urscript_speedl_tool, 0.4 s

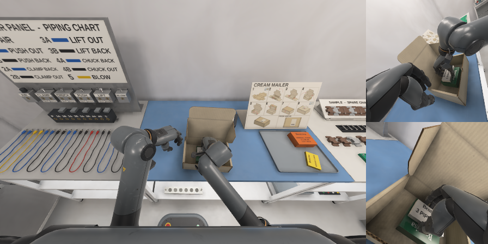R 114 594 315, -4 100 2, 8 -2 100, 43, tips 17 16 124, 26 75 124, 6 76 124, -15 76 121. L -40 463 273, 16 98 14, -74 21 -64, 21, tips 17 -28 124, 25 -65 125, 6 -66 125, -14 -66 121. Base. Head 0 49. Camera 1515, 0 75 66, 100 0 0

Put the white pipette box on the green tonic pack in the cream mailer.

speedl(in_tool([-0.002, 0.001, 0.015, 0.00, 0.00, 0.00]), a=5) # right
rq_move(129) # right
set_thumb([-0.001, -0.036, 0.005]) # right
set_index([0.003, 0.023, 0.003]) # right
set_middle([0.000, 0.013, 0.002]) # right
set_ring([0.000, 0.015, 0.002]) # right
speedl(in_tool([0.000, 0.000, 0.000, 0.00, 0.00, 0.00]), a=5) # left
rq_move(200) # left
set_thumb([0.000, 0.000, 0.000]) # left
set_index([0.000, 0.000, 0.000]) # left
set_middle([0.000, 0.000, 0.000]) # left
set_ring([0.000, 0.000, 0.000]) # left
set_base([0.000, 0.000, 0.000])
set_head([0.00, 0.00])
